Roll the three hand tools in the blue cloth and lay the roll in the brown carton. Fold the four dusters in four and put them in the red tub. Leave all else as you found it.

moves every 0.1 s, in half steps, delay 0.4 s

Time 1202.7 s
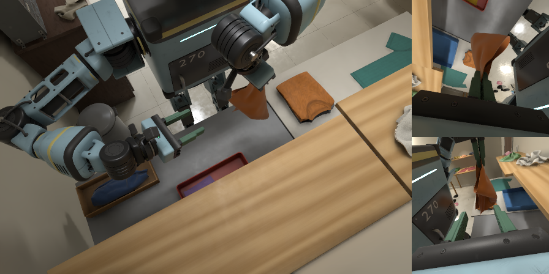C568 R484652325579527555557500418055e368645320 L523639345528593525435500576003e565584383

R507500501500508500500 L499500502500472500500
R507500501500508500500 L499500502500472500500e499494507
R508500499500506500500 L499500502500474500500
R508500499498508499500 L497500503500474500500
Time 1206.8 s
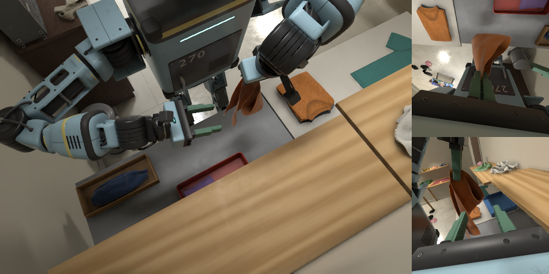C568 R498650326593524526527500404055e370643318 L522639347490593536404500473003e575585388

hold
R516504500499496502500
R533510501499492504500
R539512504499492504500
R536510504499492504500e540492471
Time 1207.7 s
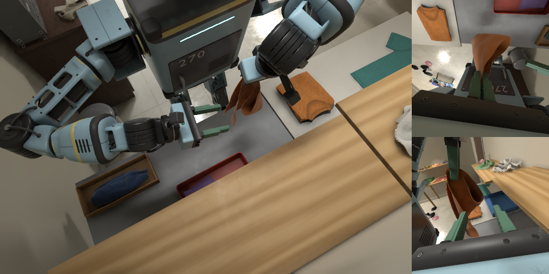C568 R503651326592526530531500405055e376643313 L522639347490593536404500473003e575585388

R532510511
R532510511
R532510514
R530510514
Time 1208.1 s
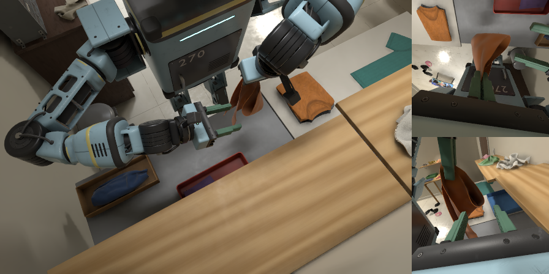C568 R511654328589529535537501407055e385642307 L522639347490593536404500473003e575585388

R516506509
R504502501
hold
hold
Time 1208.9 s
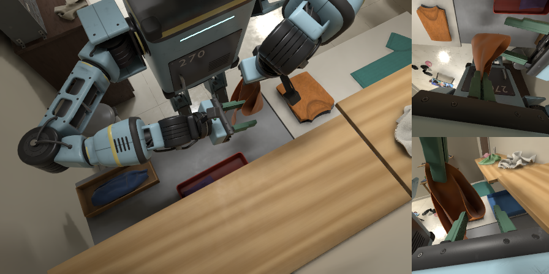C568 R521657332589530535537500407055e395640302 L522639347490593536404500473003e575585388

hold
R500500500500500500495
hold
R500500500500500500495
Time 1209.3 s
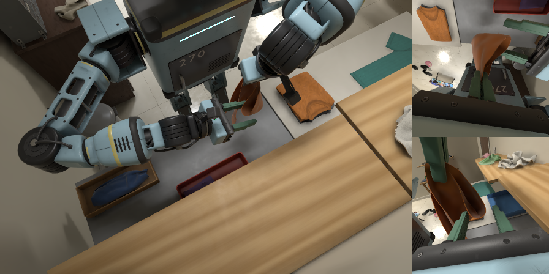C568 R521657332589530535537500407045e395640302 L522639347490593536404500473003e575585388

hold
R500500500500500500495
hold
R500500500500500500495
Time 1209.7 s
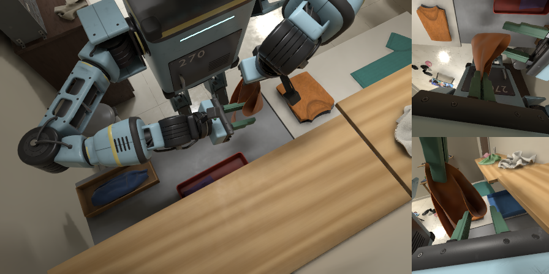C568 R521657332589530535537500407035e395640302 L522639347490593536404500473003e575585388

hold
R500500500500500500497
hold
hold
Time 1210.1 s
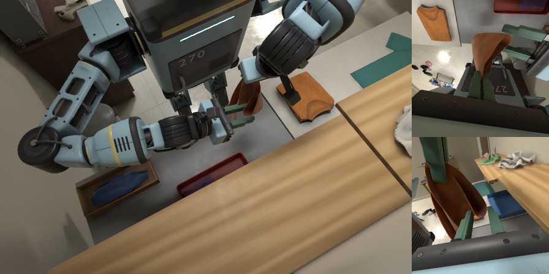C568 R521657332589530535537500407025e395640302 L522639347490593536404500473003e575585388

hold
R500500500500500500494
hold
R500500500500500500494
hold
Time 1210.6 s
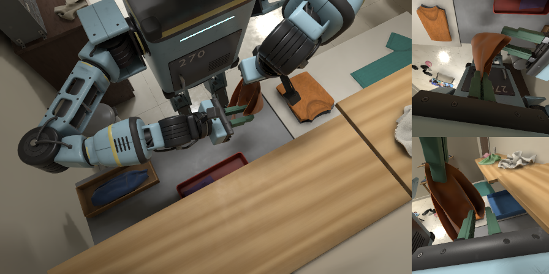C568 R521657332589530535537500407022e395640302 L522639347490593536404500473003e575585388

R500500500500500500497
hold
R500500500500500500497
hold
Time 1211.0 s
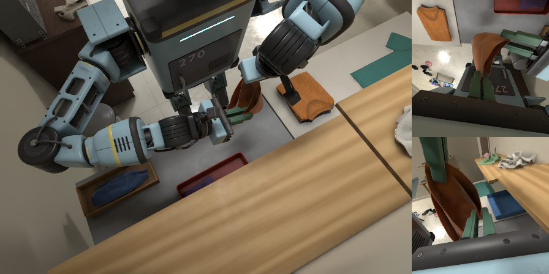C568 R521657332589530535537500407010e395640302 L522639347490593536404500473003e575585388

hold
hold
hold
R500500500500500500504
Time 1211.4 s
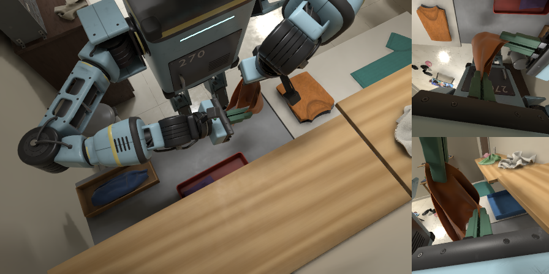C568 R521657332589530535537500407002e395640302 L522639347490593536404500473003e575585388

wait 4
R497502500497498503500 L501502498496508499500
R493502499495498506500e499482502 L500504497490516499500
R491502498494500508500 L498506496488518498500
R493502499495500509500 L500506497488518498500
R493504499496500507500 L498506496490518499500
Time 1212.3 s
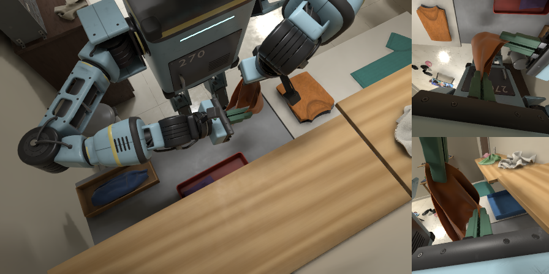C568 R521657332589530535537500407002e395640302 L522639347490593536404500473003e575585388

R493504496495500506500 L500506494489518501500
R491504495494498508500 L498508496487518500500
R490504497495498509500 L498506496488518498500
R490502497495500509500 L497506495488520498500
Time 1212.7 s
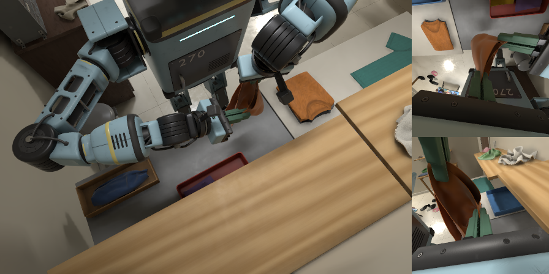C568 R519658332587536535538499407002e395636303 L522640346495595530401500486003e575585388

R490504497494500508500 L495508493490520499500
R490504497495500506500 L497508495490518499500
R487504497496500507500 L497508495488518498500
R487502497494498508500 L497508495487518500500
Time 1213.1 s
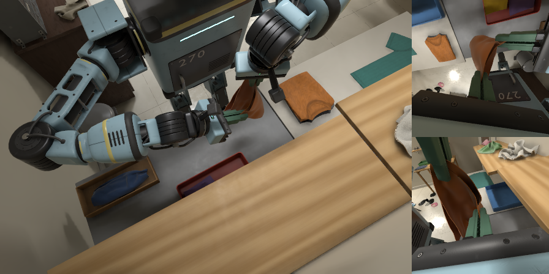C568 R518658331585541534538497408002e394634303 L522641345499597523400499498003e576585389

R488502495494498508500 L495508496489520501500
R488504495495500509500 L495508493490520499500e500498503
R488504495496500507500 L495508493488518498500e497496503
R485502496495498506500 L495508493488518498500e502498504
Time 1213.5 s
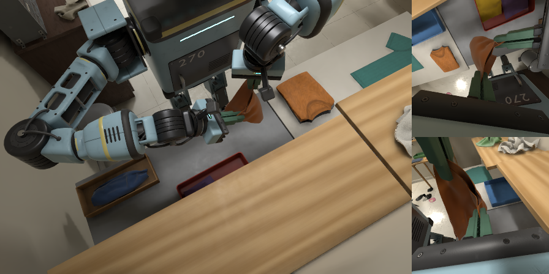C568 R515659330582548532538496408002e393632304 L521643344503599513401501514003e576585389

R485502496494498508500 L494506495487518500500
R487502494494500508500 L492508494489518501500
R487504494494500508500e495484506 L495510493490518502500
R487504494495500506500 L494510492491518505500
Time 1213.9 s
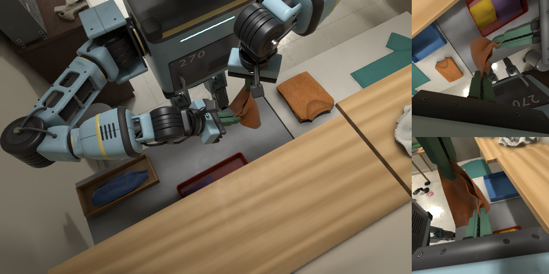C568 R512660329578554531539495408002e392631304 L520645343505600504404503528003e577585389

R484504494495498506500 L492508494491520505500
R484504494494498508500 L492512494489520504500
R482502493492500506500 L491510492489518504500
R482502493493500505500 L492510491489518504500
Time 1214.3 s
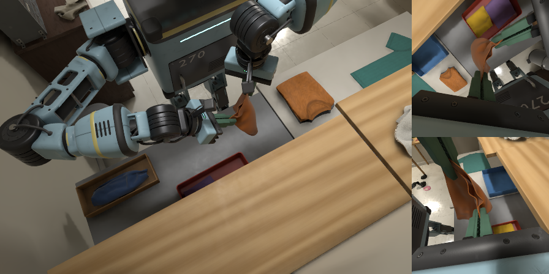C568 R509661328575560528540492409002e390629305 L519647341504600495409506541003e578586390

R481504492495498506500 L491510492491518505500
R481502492494498508500 L489510491491518505500
R481504492492500506500 L491512489489520504500
R478504492493500505500 L489512491489520504500
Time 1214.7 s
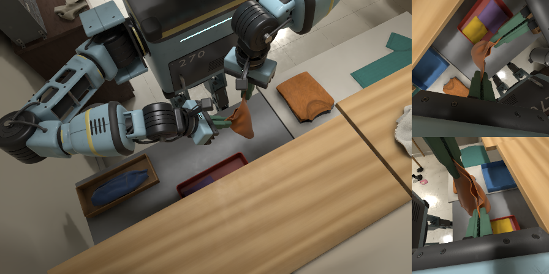C568 R506661327572564526541490410002e388628306 L517649340500599488415507552003e581588390

R476504491495498506500 L489512491489518504500e510508501
R478504489494498508500 L488514490489518504500e505510497
R478504489494500508500 L486514488491518505500e505512494
R475504489495500506500 L483514489491518505500
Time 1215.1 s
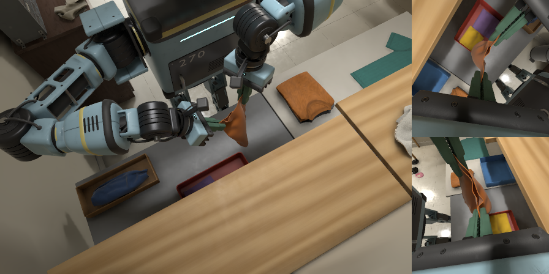C568 R501662325569569523543487410002e386627308 L515652337494598479424509564003e584590389

R473506488493500505500 L483518489489518504500
R472504487491500505500 L480516486489518504500
R469506487491500508500 L479518485491516505500
R468508486492502506500e477498518 L476522482489514504500
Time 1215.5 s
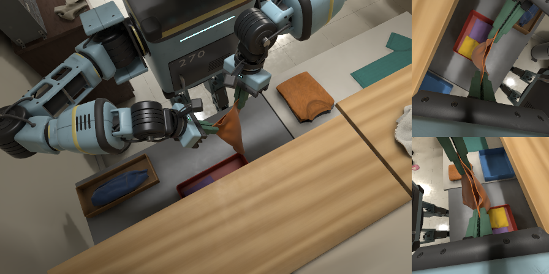C568 R496663322565573520544485411002e383627310 L512654335488595473433512573003e585593388

R464508483492502506500 L470522480488514505500
R461510481489502507500 L467524477489514507500
R461512481491502505500 L465528476491514505500
R459510481492502506500 L465528476489516504500
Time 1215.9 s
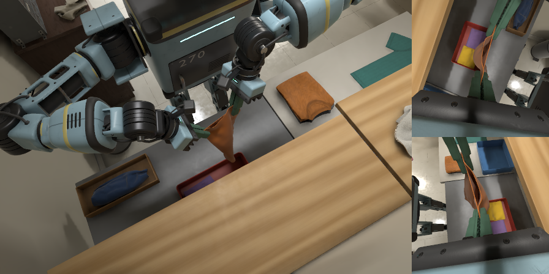C568 R489664320562577516544482412002e378628312 L508658332481593468443516580003e586597386

R460510482492502506500 L467526477489514504500
R478506489 L480514486493508502500
R493502496 L494504495
R500500500499500502500
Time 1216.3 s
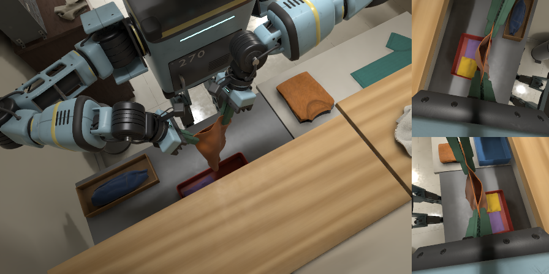C568 R482666316559580510544479413002e372630317 L502663328474589463450520584003e584601380

R500500500
hold
hold
hold
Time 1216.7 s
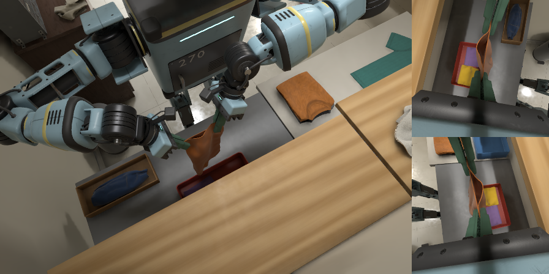C568 R476668313557582506544476413002e369631320 L496667324469586460457525587003e582604377

hold
hold
hold
hold
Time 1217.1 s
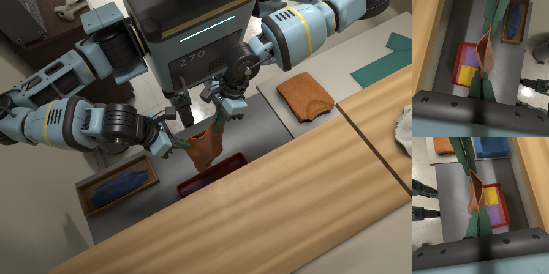C568 R476668313556583505544476413002e369631320 L496667324469586460456525587003e582604377

hold
hold
hold
hold
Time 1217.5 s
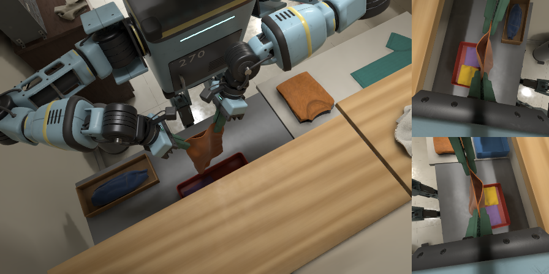C568 R476668313556583505544476413002e369631320 L496667324469586460456525587003e582604377

hold
hold
hold
hold
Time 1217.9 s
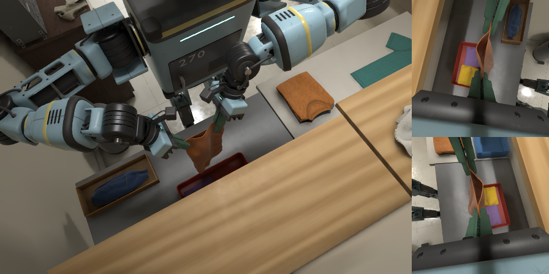C568 R476668313556583505544476413002e369631320 L496667324469586460456525587003e582604377

hold
hold
hold
hold
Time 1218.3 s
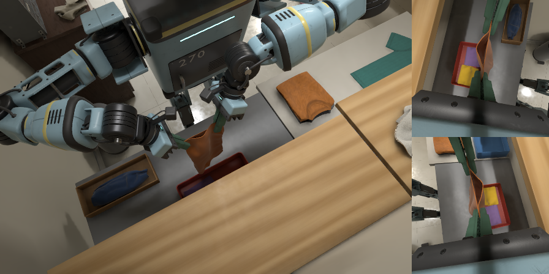C568 R476668313556583505544476413002e369631320 L496667324469586460456525587003e582604377

R491504489496500499500 L491506489498500499500e485494493
R481510479494500498500 L481510479494500498500
R477514475494500498500 L478514474493500496500
R478514474491500498500 L478514474493500496500
R482514475491500498500 L482516475493500496500
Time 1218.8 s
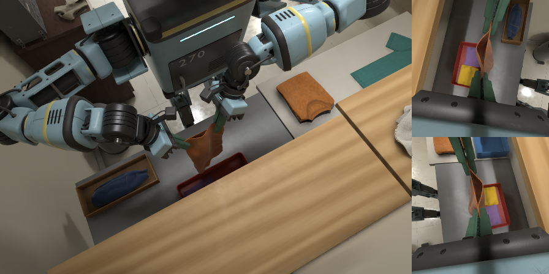C568 R476668313556583505544476414002e369631320 L496667324470586460456525587003e582604377

R484516476493502499500 L485516474493500496500
R482518475493502496500 L483518473493500496500
R483518470491500495500 L482518472491500495500
R483520470491500495500 L485520472490500497500
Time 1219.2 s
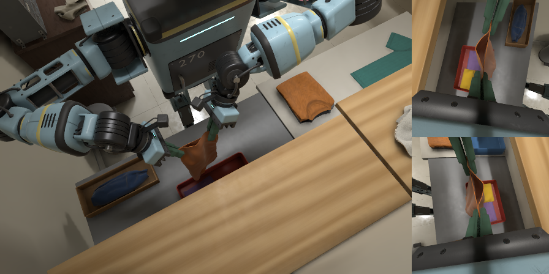C568 R471671307558582501543470415002e365634323 L491671318472585456457530585003e576604373

R488522471490500497500 L489520473490500497500
R492524478488500495500 L494522479491500495500e478504489
R497524485490500494500 L499524483490500494500
R499526492491500495500 L501528490488502495500
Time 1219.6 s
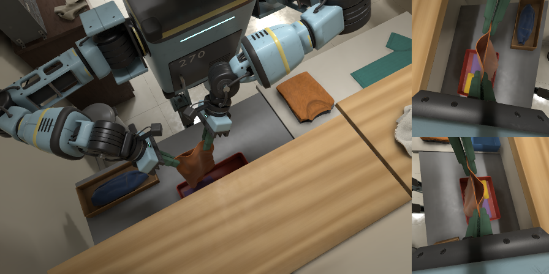C568 R468675301560580496542464417002e361637327 L487675312475583451458537583003e570606369

R502532494491500495500 L502532494488500495500
R504534495490500494500 L503534497490500494500
R503532497488500495500 L503532497491500495500
R500520500 L501520498494500498500
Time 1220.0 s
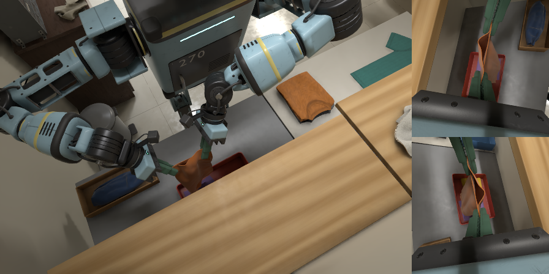C568 R466680297563577490541456420002e359639330 L486680307477580445460544580003e565607366

R500506500498500499500 L500508500
R500500500
hold
hold
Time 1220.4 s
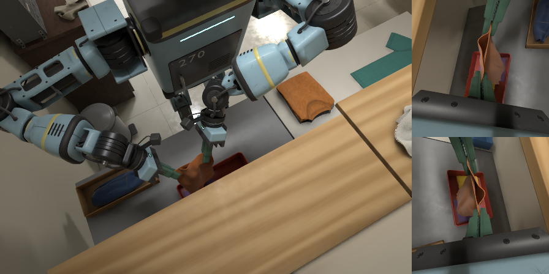C568 R467687296565574484539449423002e358640331 L487687306480577439461551577003e564612364

hold
hold
hold
hold
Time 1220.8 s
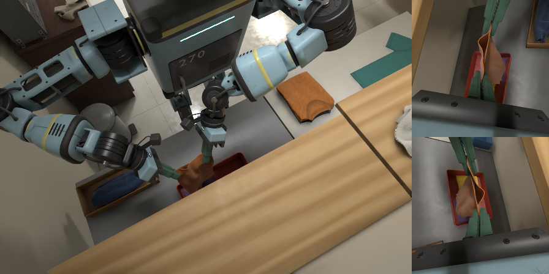C568 R467687296566574484539449423002e358641331 L487687306480576439461551577003e563612363

hold
hold
hold
hold
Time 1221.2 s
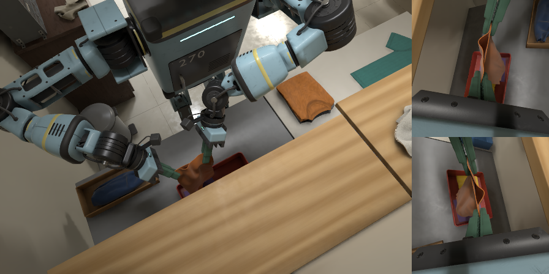C568 R467687296565574484539449423002e358641331 L487687306480576439461551577003e563612363

R502512494494500498500 L503512497495500496500
R505524491491500495500 L505522491491500495500
R506526487491500495500 L506526487491500495500e492516491
R506522484491500495500 L507522485488500495500e491514492
R507520482488500495500 L510520485487500494500
R509516484485500493500 L509518484487500494500
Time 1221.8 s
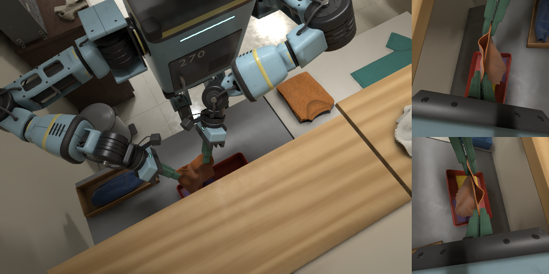C568 R467687296566574483539448424002e358641331 L487688306480576438462552576003e563613363

R508516481485500493500 L511518481487500494500
R509514476485500493500 L511512478485500493500
R512512476484500491500 L512512476484500491500
R512512476484500491500 L512512476484500491500
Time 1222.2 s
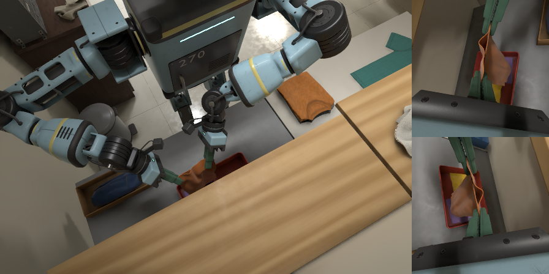C568 R468693293568570478537441428002e359642330 L488693303483572432464559572003e561617361

R512512476487500494500 L512512476485500493500
R511512478490500494500 L514512478490500494500
R511512478490500494500 L512512479490500494500e493512496
R511512478488500495500 L511512478488500495500e491514495
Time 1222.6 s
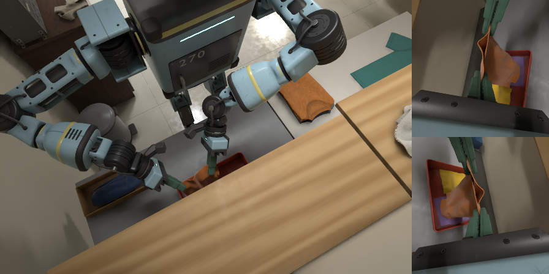C568 R471697288573562470533430436002e360643329 L491697298487564424468570564003e560621360

R509512476488500495500 L511512478488500495500
R511514478490500494500e512508486 L512514479490500494500
R511512478 L511514478
R510514479 L511518481e508530499
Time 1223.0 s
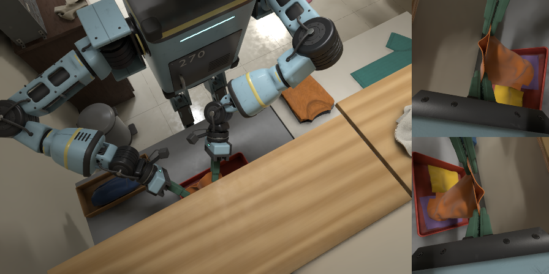C568 R474700283576555465529423443002e363645326 L494699293490557418472577557003e559625359

R508518481 L511516481e517538501
R510518479 L510518482
R508520481 L510520482
R507516482 L507516482
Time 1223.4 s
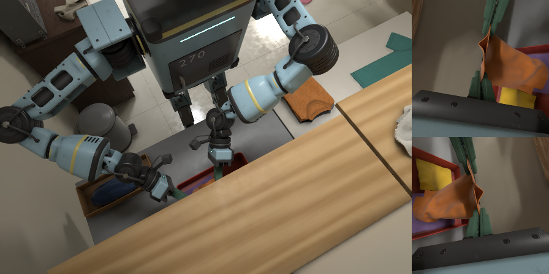C568 R476703278577550461527419448002e365646323 L496703288492551415474582552003e559629358

R503512490 L505512491
hold
R500498500498500499500
hold
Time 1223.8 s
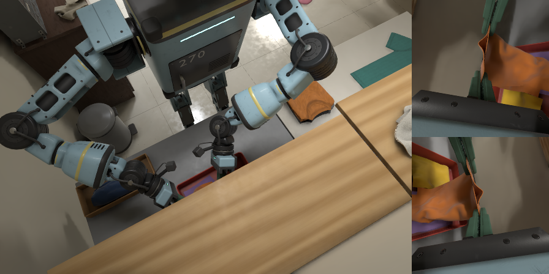C568 R478706274577550461527419448002e369648319 L498706284492552415474582552003e561636358

hold
hold
hold
hold
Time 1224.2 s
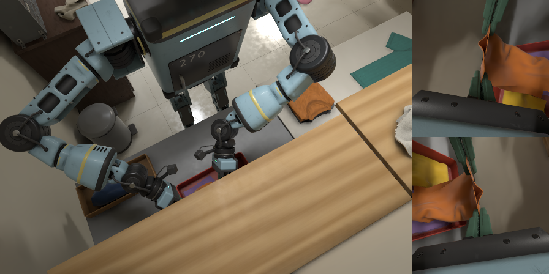C568 R479708272577550461526418448002e370649319 L499708282492551415474582552003e561637358

R501494496494500498500 L503496497494500498500
R504486493488500495500 L502492494488500495500
R503486490487500494500 L504492493487500494500
R505486488487500494500 L504494493487500494500e502518501
R506488487488500493500 L504496493488500493500e504526501
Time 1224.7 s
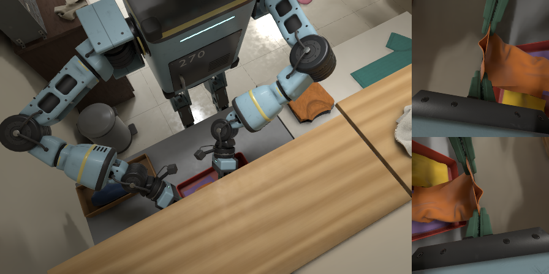C568 R479708272578549461526418449002e370650319 L499708282492551414475582551003e561637358

R509488486488500493500 L505496491488500493500e504526501
R509490486488500495500 L505498491487500494500
R509490486488500495500 L505496491487500494500
R505494491493500496500
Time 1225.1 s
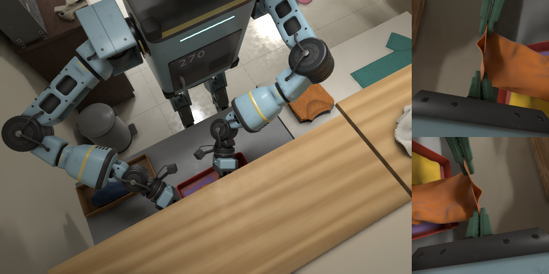C568 R480705270579543457523413457002e369653320 L500706281494544410478587544003e561639358

R501498496 L501500498
hold
hold
hold
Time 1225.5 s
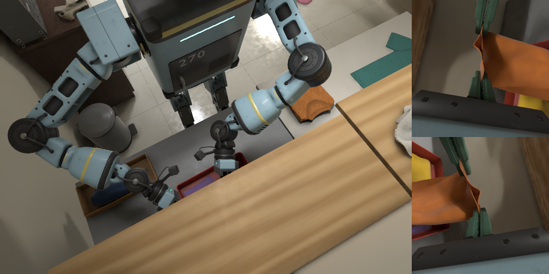C568 R482703267581535453519408465002e370657321 L501706279496535406483592535003e561644358

hold
hold
hold
hold
